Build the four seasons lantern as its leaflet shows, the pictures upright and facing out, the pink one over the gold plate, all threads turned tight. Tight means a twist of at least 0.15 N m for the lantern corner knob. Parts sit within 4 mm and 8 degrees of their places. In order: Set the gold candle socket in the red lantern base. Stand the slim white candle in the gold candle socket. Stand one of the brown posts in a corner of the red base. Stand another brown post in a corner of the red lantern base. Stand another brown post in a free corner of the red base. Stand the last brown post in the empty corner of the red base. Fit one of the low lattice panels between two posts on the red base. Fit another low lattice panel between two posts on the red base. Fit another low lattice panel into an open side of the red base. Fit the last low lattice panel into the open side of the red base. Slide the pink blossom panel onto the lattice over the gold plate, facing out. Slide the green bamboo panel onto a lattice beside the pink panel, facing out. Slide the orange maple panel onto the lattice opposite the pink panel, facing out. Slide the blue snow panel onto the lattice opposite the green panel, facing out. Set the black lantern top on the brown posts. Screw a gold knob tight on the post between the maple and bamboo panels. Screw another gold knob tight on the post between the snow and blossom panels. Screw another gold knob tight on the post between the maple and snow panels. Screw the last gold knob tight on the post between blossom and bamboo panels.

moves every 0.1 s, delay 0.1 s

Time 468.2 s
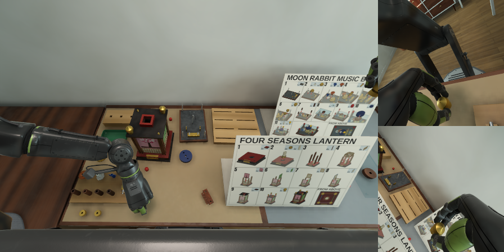C555 R598553318499600500460500591018t515528624i524561626m506561626r490543556l478542551e633544238 L456650281500600499460501591018t514473624i524440626m506438625r490459557l479459552e387561294 E500555

L499458500t502488497m500505498r500499499l500499499
L499462499i499508498r500498499
L499468499e495484496
L500474499i499508497e497486498
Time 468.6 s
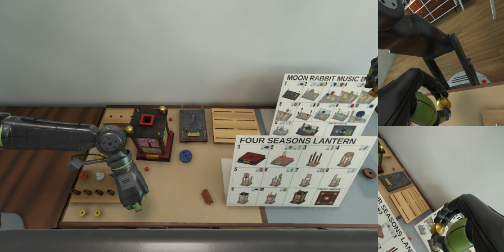C555 R598553319499600500460500591018t515528624i524561626m506561626r490543556l478542551e633544238 L456633281500600499460501592018t514472625i524440626m507439625r490458556l478458551e383554291 E500555

L499485499e498493498
L499495499e500497500
hold
hold
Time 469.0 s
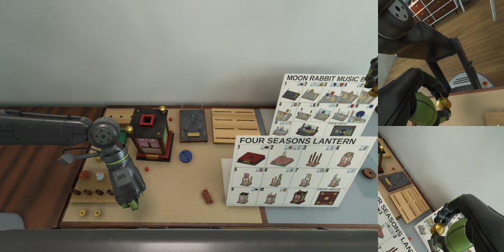C555 R598553319499600500460500591018t515528624i524561626m506561626r490543556l478542551e633545238 L456628281499600499460501591018t514472625i524440626m507439625r490457556l478458551e383551291 E500555

B501501500
B508505500
B520511500
B528516500
